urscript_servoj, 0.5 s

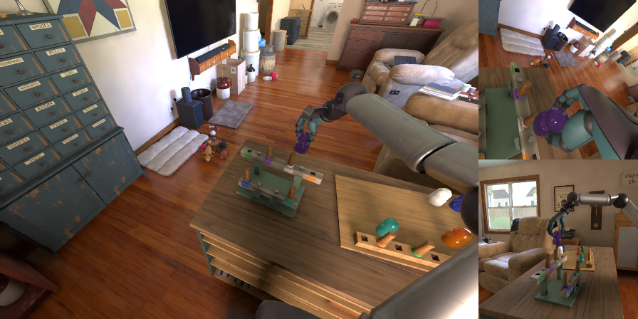R joints 24 45 69 69 -38 55 -5, 642 197 307, 0 0 -100, 75 66 -1, 41, tips 15 19 124, 24 75 126, 6 75 126, -10 43 56, -22 42 51. Torso joints 625. Base. Camera 18 188 736, 66 30 -69, 41 -91 0
servoj([0.4163, 0.7866, 1.2129, 1.2028, -0.6696, 0.9542, -0.0950])
rq_move(147)
set_thumb([0.015, 0.019, 0.124])
set_index([0.024, 0.075, 0.126])
set_middle([0.006, 0.075, 0.126])
set_ring([-0.010, 0.043, 0.056])
set_little([-0.022, 0.042, 0.051])
set_torso([0.625])
set_base([0.000, 0.000, 0.0000])

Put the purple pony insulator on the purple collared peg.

servoj([0.1353, 0.9714, 1.2787, 0.8381, -0.6445, 1.1985, -0.5003])
rq_move(188)
set_thumb([0.017, 0.047, 0.116])
set_index([0.022, 0.061, 0.123])
set_middle([0.006, 0.061, 0.121])
set_ring([-0.010, 0.043, 0.055])
set_little([-0.021, 0.041, 0.051])
set_base([0.000, 0.000, 0.0002])
